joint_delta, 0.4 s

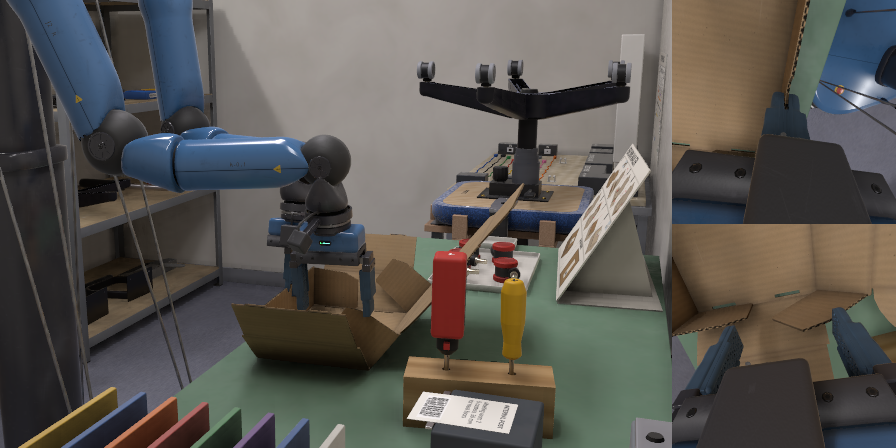R joints -6 16 77 7 -90 -83, 536 -141 105, 3 12 -99, 100 -1 3, 93. L joints -24 2 88 10 -87 -67, 406 29 68, -3 -18 -98, -100 1 3, 3. Torso joints 802. Base. Camera 874 -1248 486, -28 93 -22, 96 29 0

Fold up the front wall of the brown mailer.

R475470525479478523499 L502504480501514497497 T499 B500500500
